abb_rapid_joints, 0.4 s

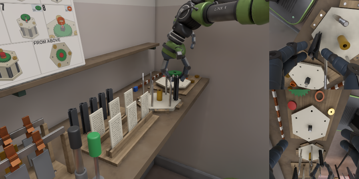R joints 0 -1 99 22 -63 164, 514 -157 202, -6 21 -98, -96 -28 0, 100, tips 0 -59 145, 12 58 147, -12 57 146. L joints -25 -6 92 -26 -68 -113, 424 86 112, -9 -15 -98, 82 55 -16, 25, tips 0 22 146, 12 -20 147, -12 -21 147. Torso joints 842. Base. Camera 134 777 351, 55 -75 -36, -81 -58 -3
T_ROB_R: MoveAbsJ [0.3,-0.7,99.0,22.3,-62.9,164.4], vmax, fine, tool0;
T_ROB_R: g_MoveTo 99.6;
T_ROB_R: Set_thumb [0.0,-59.3,145.2];
T_ROB_R: Set_index [11.5,57.5,146.6];
T_ROB_R: Set_middle [-11.5,57.3,146.4];
T_ROB_L: MoveAbsJ [-24.7,-6.2,91.8,-26.1,-67.6,-113.5], vmax, fine, tool0;
T_ROB_L: g_MoveTo 25.3;
T_ROB_L: Set_thumb [0.0,21.9,145.6];
T_ROB_L: Set_index [11.5,-20.3,146.5];
T_ROB_L: Set_middle [-11.5,-20.6,146.7];
Set_torso [842.3];
Set_base [0.0,0.0,0.0];

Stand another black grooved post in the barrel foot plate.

T_ROB_R: MoveAbsJ [0.3,-0.6,98.9,22.3,-62.8,164.4], vmax, fine, tool0;
T_ROB_R: g_MoveTo 99.8;
T_ROB_R: Set_thumb [0.0,-58.4,145.1];
T_ROB_R: Set_index [11.5,58.2,146.4];
T_ROB_R: Set_middle [-11.5,58.1,146.2];
T_ROB_L: MoveAbsJ [-21.1,-4.6,99.1,-26.0,-73.8,-128.1], vmax, fine, tool0;
T_ROB_L: g_MoveTo 32.7;
T_ROB_L: Set_thumb [0.0,25.5,145.6];
T_ROB_L: Set_index [11.5,-24.3,146.5];
T_ROB_L: Set_middle [-11.5,-24.6,146.7];
Set_base [0.0,-0.1,0.0];
